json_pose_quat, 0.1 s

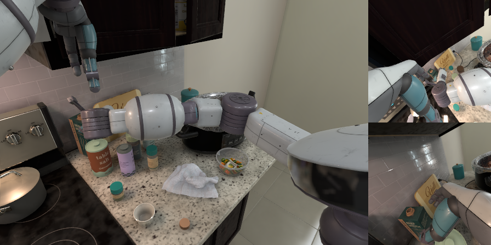R 924 217 196, 69 39 -61, 50 -87 1, 86, tips 22 5 153, 30 112 155, 6 112 154. L 656 224 467, 0 0 -100, -100 0 0, 119, tips 21 14 152, 30 -130 154, 6 -130 154. Camera 136 278 620, 73 -45 -51, -52 -85 0
{"right": {"position": [0.924, 0.217, 0.196], "rotation": [0.107, -0.866, -0.234, -0.429], "gripper": 0.086, "thumb": [0.022, 0.005, 0.153], "index": [0.030, 0.112, 0.155], "middle": [0.006, 0.112, 0.154]}, "left": {"position": [0.656, 0.224, 0.467], "rotation": [0.000, 0.707, -0.707, 0.000], "gripper": 0.119, "thumb": [0.021, 0.014, 0.152], "index": [0.030, -0.130, 0.154], "middle": [0.006, -0.130, 0.154]}}

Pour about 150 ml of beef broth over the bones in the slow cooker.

{"right": {"position": [0.941, 0.223, 0.181], "gripper": 0.083, "thumb": [0.022, 0.007, 0.153], "index": [0.030, 0.112, 0.154], "middle": [0.006, 0.111, 0.154]}, "left": {"position": [0.657, 0.224, 0.467]}}
